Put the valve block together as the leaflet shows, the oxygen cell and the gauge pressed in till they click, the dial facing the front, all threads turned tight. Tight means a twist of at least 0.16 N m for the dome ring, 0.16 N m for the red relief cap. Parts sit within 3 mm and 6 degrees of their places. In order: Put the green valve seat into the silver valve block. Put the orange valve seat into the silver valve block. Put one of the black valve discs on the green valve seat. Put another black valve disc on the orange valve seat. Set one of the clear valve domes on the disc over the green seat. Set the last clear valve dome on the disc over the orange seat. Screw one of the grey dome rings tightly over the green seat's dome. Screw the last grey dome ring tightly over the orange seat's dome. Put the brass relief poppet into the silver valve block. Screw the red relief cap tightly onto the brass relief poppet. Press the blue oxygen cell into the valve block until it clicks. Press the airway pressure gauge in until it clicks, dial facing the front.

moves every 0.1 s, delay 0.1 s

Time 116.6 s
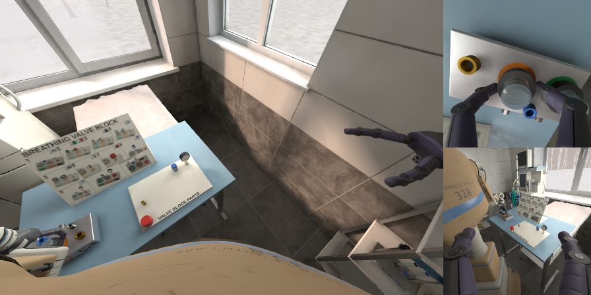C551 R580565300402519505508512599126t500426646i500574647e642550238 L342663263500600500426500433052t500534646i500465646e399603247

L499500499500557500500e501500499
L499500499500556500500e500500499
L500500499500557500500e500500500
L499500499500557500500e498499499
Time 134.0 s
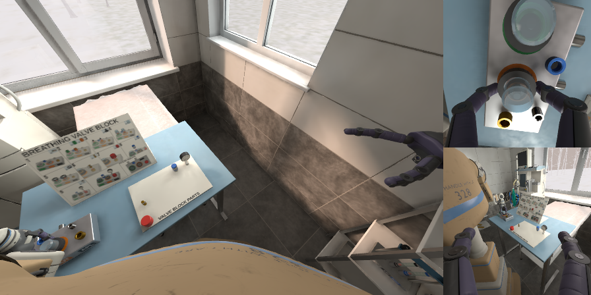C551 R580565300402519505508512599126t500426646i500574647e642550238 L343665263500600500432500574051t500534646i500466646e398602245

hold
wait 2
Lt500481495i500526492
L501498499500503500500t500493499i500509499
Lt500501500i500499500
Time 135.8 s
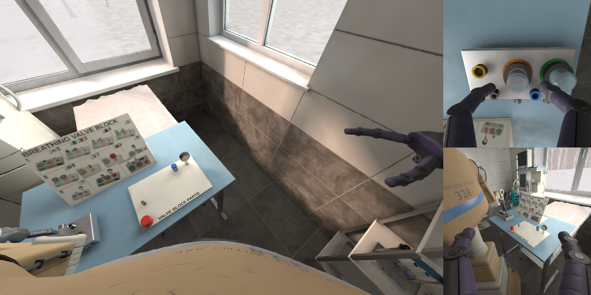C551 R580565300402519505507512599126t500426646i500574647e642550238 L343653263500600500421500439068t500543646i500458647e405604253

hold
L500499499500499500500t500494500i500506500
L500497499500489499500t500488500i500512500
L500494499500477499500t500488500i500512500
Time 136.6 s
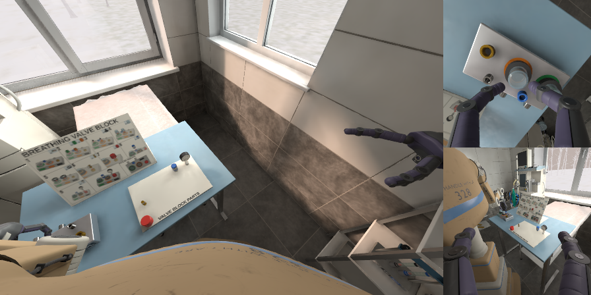C551 R580565300402519505508512599126t500426646i500574647e642550238 L343649264499600500480500402032t500525646i500476646e407605252

L506489510502444502500t500493498i500510497
L508490515503444502500t500485495i500520493
L513491524505445503500t500497499i500505499
L518493534506446505500t500505502i500493503
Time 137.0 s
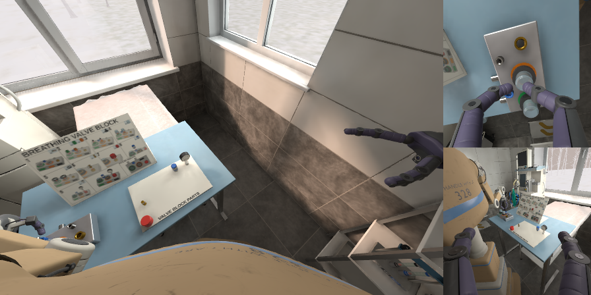C551 R580565300402519505507512599126t500426646i500574647e642550238 L347644271495600502558505419006t500513643i500490642e411607250

L525496543509451506500
L529499550511458506500
L530500554514461506500
L531501554516463505500
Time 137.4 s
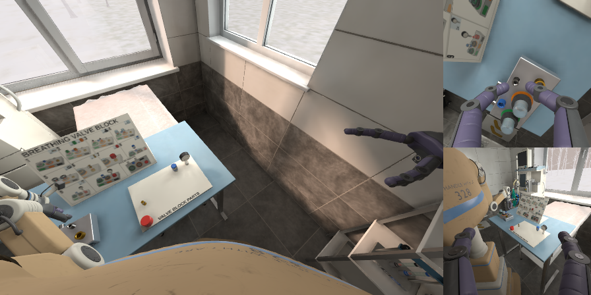C551 R580565300402519505507512599126t500426646i500574647e642550238 L358644292481598509594520473025t500521646i500479646e416609245

L536504548519466503500
L542507542522468502500
L550512527523475500500
L556516512524482498500
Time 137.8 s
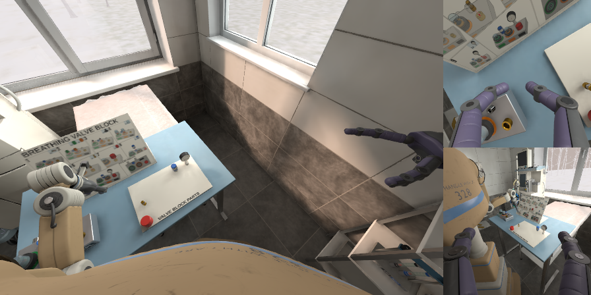C551 R580565300402519505507512599126t500426646i500574647e642550238 L376647310470592525594524524025t500521646i500479646e416609234

L559520497523490496500
L557523488521495495500e511490449
L552526486519498494500e524490455
L544528487516500494500e530492464
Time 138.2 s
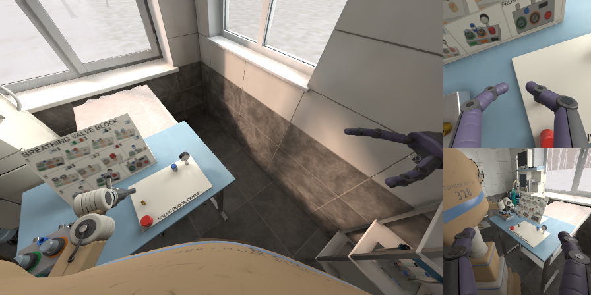C551 R580565300402519505507512599126t500426646i500574647e642550238 L399657309472583548592509539025t500521646i500479646e420605214

L530527491511501495500e521494477
L514522495505501497500e508497491
L504513497502500498500e501499498
L500505498e500499499
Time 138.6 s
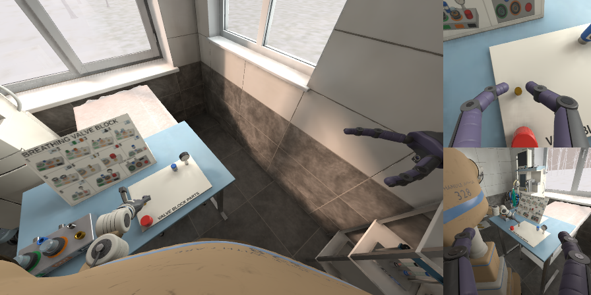C551 R580565300402519505507512599126t500426646i500574647e641550238 L408665307475579557592500540025t500521646i500479646e425604208

hold
hold
hold
hold
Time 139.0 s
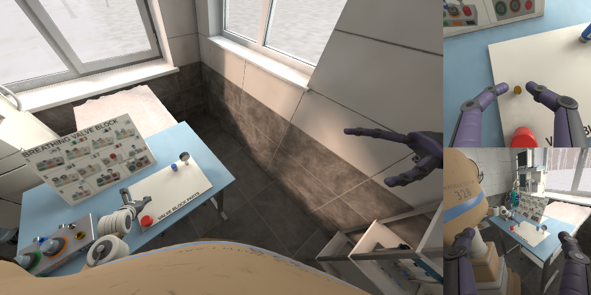C551 R580565300402519505508512599126t500426646i500574647e642550238 L408666307476579557592500540025t500521646i500479646e425604208

L498500500
L497500500
hold
hold
hold
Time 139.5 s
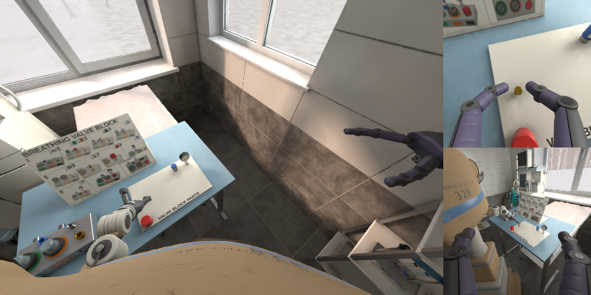C551 R580565300402519505507512599126t500426646i500574647e642550238 L408666307476579557592500540025t500521646i500479646e425604208

L499505499
L500512499
L500514499
L500511498
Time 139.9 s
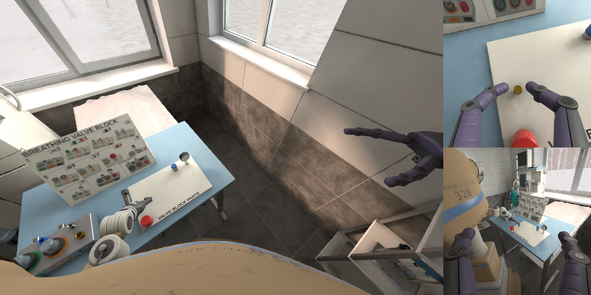C551 R580565300402519505508512599126t500426646i500574647e642550238 L408670307476579557592500540025t500521646i500479646e426604209

L500506498
hold
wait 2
Lt500496500i500504500
hold
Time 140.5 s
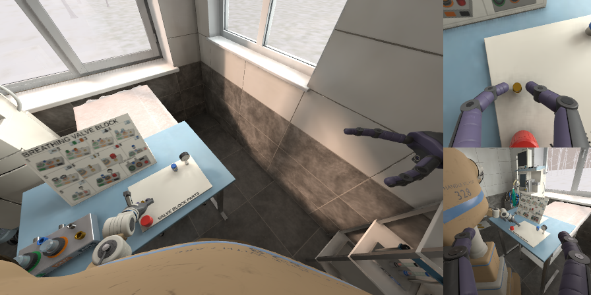C551 R580565300402519505508512599126t500426646i500574647e642550238 L408672306476579557592500540025t500521646i500479646e426604209

Lt500496500i500505500
Lt500496500i500505500
Lt500496500i500505500
Lt500496500i500505500
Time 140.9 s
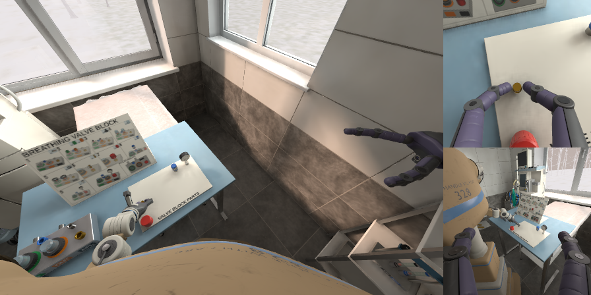C551 R580565300402519505507512599126t500426646i500574647e642550238 L408672306476579557592500540014t500516646i500485646e426604209

Lt500496500i500505500
Lt500498499i500504498
Lt500495498i500508496
Lt500493497i500511495
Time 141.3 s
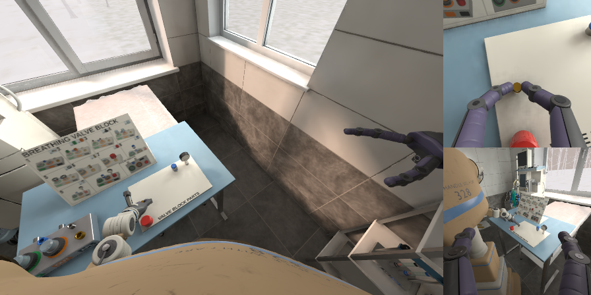C551 R580565300402519505507512599126t500426646i500574647e642550238 L408672306476579557592500540010t500514646i500487647e426604209

L499497500
L499492500t500492497
L493486495500498500500
L482482487500495500500
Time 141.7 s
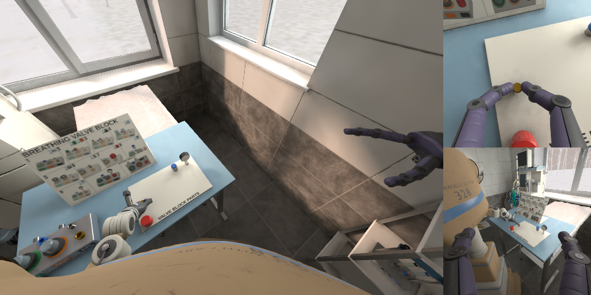C551 R580565300402519505507512599126t500426646i500574647e642550238 L408670306476579557592500540009t500513646i500488646e426604208

L470482479500491500500i500511496
L460484472500487500500
L454486467500484500500e492489481
L452487466500482500500e491488482
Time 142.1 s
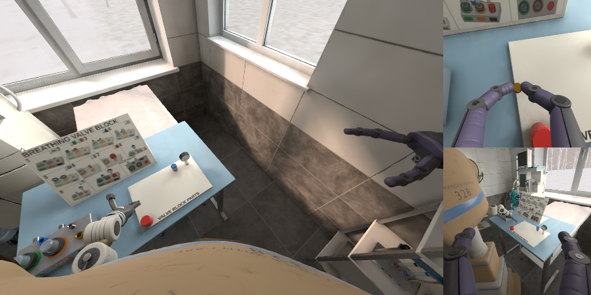C551 R580565300402519505507512599126t500426646i500574647e642550238 L395663297468579552585500553009t500513646i500488646e423599200

L452487467500482501500e491488484
L452487466500483501500e492488485
L454487467500483500500e491489487
L457489469500483500500e491491490
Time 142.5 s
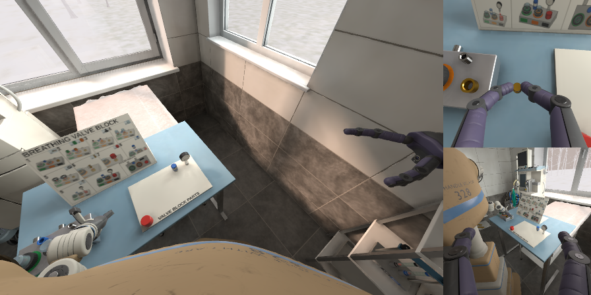C551 R580565300402519505507512599126t500426646i500574647e642550238 L375658282455579542569500573009t500513646i500488646e419594194

L464493475500486500500
L474500481500490500500
L484502489500495500500
L493501495
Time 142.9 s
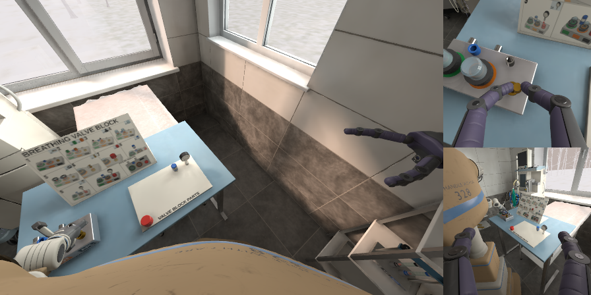C551 R580565300402519505508512599126t500426646i500574647e642550238 L362656273449579534555500584009t500513646i500488646e417592192

hold
hold
hold
L499500500500499500500
hold
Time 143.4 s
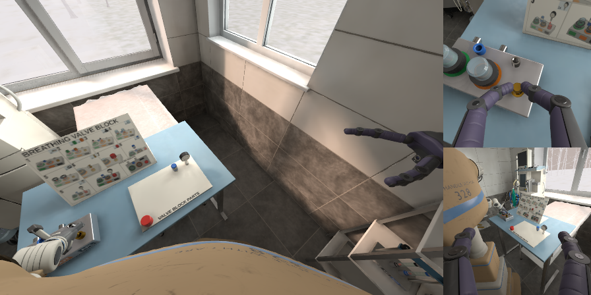C551 R580565300402519505508512599126t500426646i500574647e642550238 L361656272448579534554500584009t500513646i500488646e417592192

L499501500
L499503499
L499504499
L499505499
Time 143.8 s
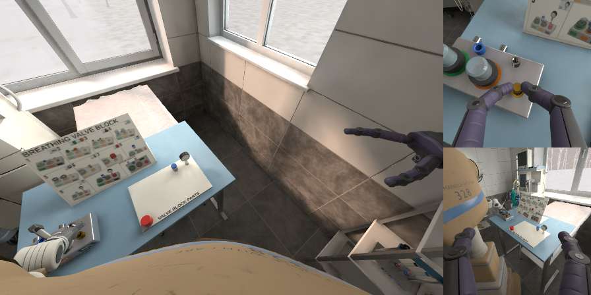C551 R580565300402519505508512599126t500426646i500574647e642550238 L361657272448579533554500584009t500513646i500488646e417593193

L499505499
L499505499
L500505499
L500505499
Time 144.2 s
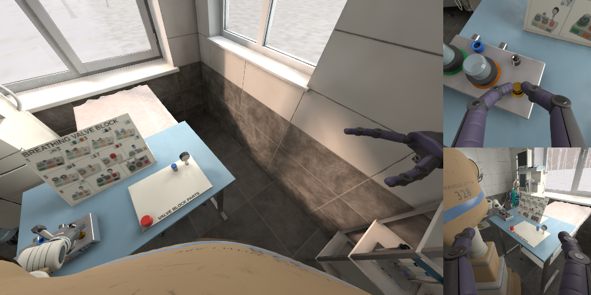C551 R580565300402519505508512599126t500426646i500574647e642550238 L361659272448579533554500584009t500513646i500488646e417594194

L499505499
L498505499
hold
L499500500
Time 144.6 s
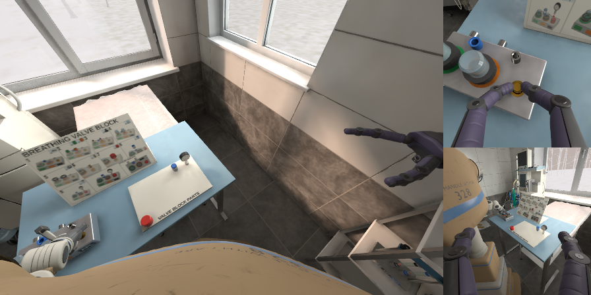C551 R580565300402519505508512599126t500426646i500574647e642550238 L361662272448579533554500584009t500513646i500488646e418594194

hold
hold
hold
L499499499500501500500t500495498i500507497
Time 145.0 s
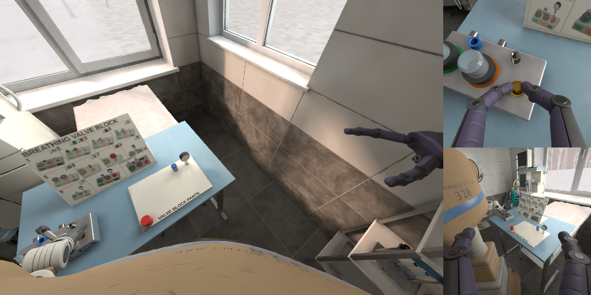C551 R580565300402519505508512599126t500426646i500574647e642550238 L361662272448579533554500584009t500513646i500488646e418594194

Lt500499499i500502499
L499499499499501501500t500501500i500499500
L499498499t500503500i500497500
L499492500t500505500i500495500
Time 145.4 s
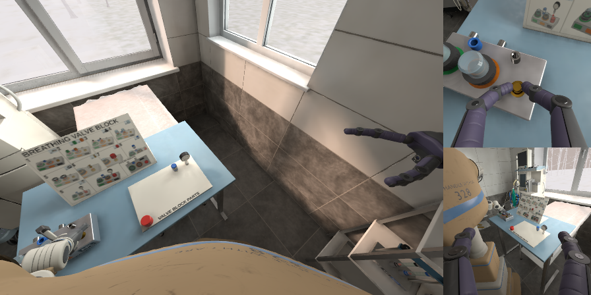C551 R580565300402519505508512599126t500426646i500574647e642550238 L361661272448579533555501584013t500515646i500486647e418594194

L500485500t500518500i500482500
L505475503501500498500t500519500i500480500e496494494
L512469509502500496500i500485500e495494495
L526477521504499493500e501503504
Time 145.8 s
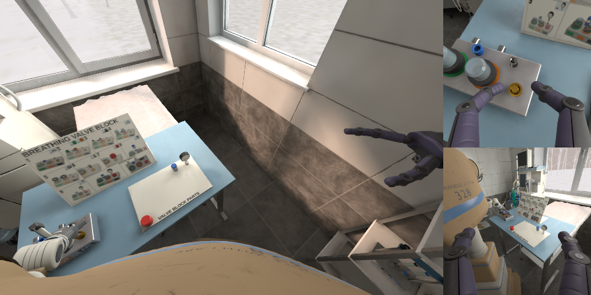C551 R580565300402519505507512599126t500426646i500574647e642550238 L364652274450579534555499584050t500534646i500467647e416592192

L538488531505499490500
L545499537505498488500
L547505538505498487500
L547508538504498487500
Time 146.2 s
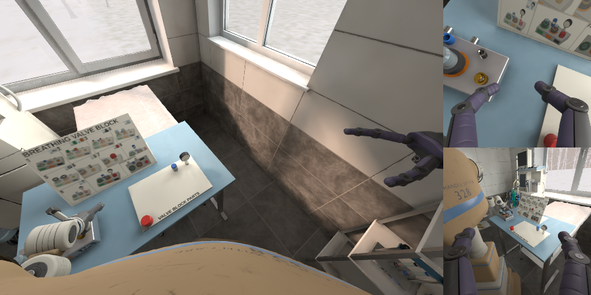C551 R580565300402519505508512599126t500426646i500574647e642550238 L382651289462584539551484584054t500536646i500465647e421599201

L548509537502498488500
L549510532498500487500
L549512523493503486500
L544514505486509487500
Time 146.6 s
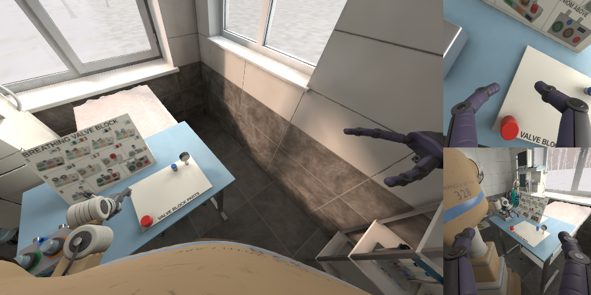C551 R580565300402519505508512599126t500426646i500574647e642550238 L403656303478590537547477585054t500536646i500465647e421606215

L536515485480515489500
L526514471477518491500
L518514466478519493500
L510514472483514495500
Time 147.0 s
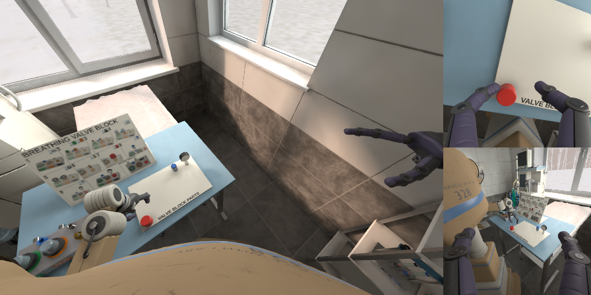C551 R580565300402519505508512599126t500426646i500574647e641550238 L416662293496599511565494576054t500536646i500465647e428608220

L506514481488509496500
L502508490494505498500
L500502496
hold
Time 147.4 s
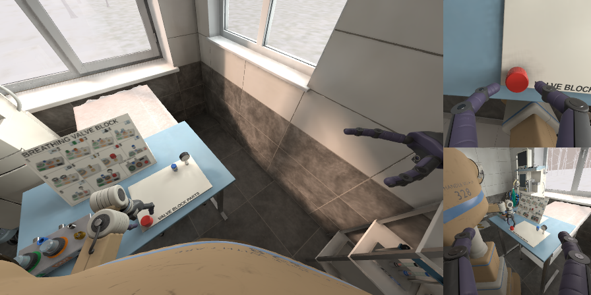C551 R580565300402519505507512599126t500426646i500574647e642550238 L418666288500600500572500570054t500536646i500465647e429608221

hold
L499508499
L499516499
L499517498
L500514498
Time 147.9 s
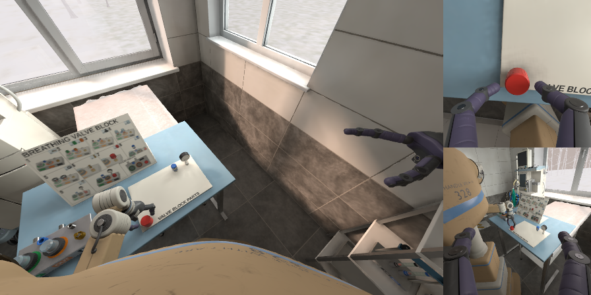C551 R580565300402519505508512599126t500426646i500574647e642550238 L418671288500600500571500570054t500536646i500465647e431609222

L499508499
L499502499
hold
hold
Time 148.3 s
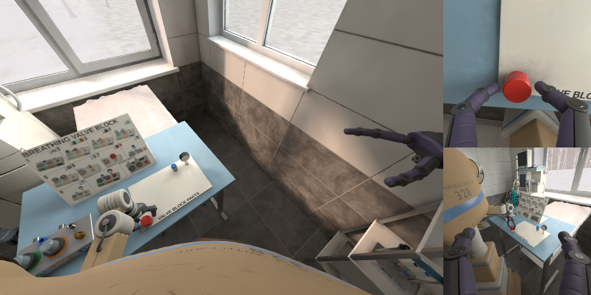C551 R580565300402519505508512599126t500426646i500574647e642550238 L418674288500600500571500570054t500536646i500465647e432609222

Lt500495500i500505500
hold
Lt500495500i500505500
Lt500495500i500505500
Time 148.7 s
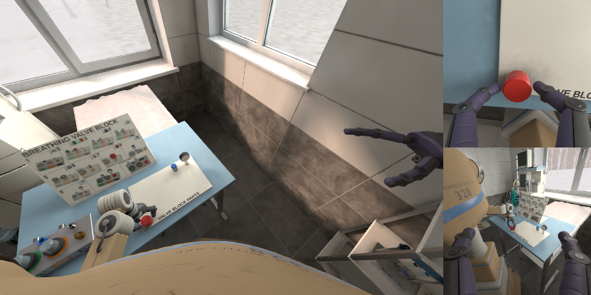C551 R580565300402519505507512599126t500426646i500574647e642550238 L418674287500600500571500570046t500531646i500469647e432609222

Lt500495500i500505500
Lt500495500i500505500
Lt500497499i500504499
Lt500491497i500515495
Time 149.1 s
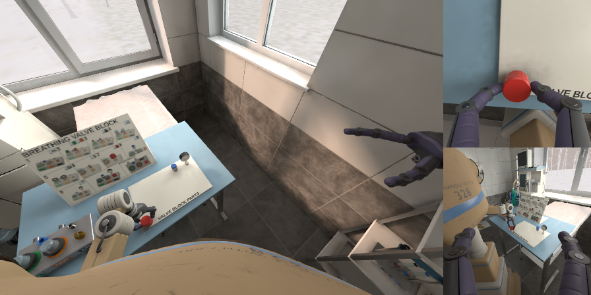C551 R580565300402519505507512599126t500426646i500574647e642550238 L418674287500600500571500570038t500527646i500472647e432609222

Lt500484495i500525491
Lt500482494i500527490
Lt500481494
L499495499i500527491
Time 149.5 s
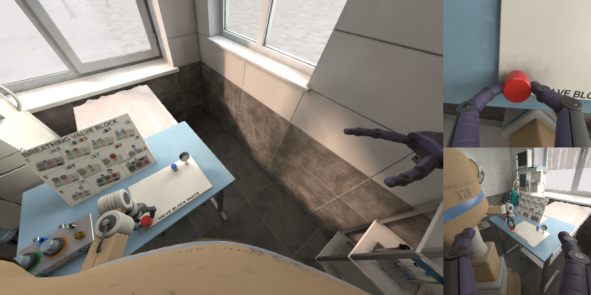C551 R580565300402519505507512599126t500426646i500574647e642550238 L418674287500600500571500570035t500526646i500474646e432609222

L497489499500498500500
L487482498501491500500i500527490
L474477496502482501500
L461474494502473502500
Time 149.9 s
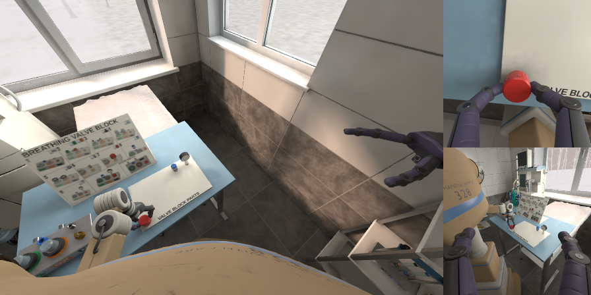C551 R580565300402519505507512599126t500426646i500574647e641550238 L415668287500600501565499576035t500526646i500474646e430608221

L452474493502466502500
L448476493502461502500e484502508
L447478492501458502500e479501510
L446481489500454502500e475500511
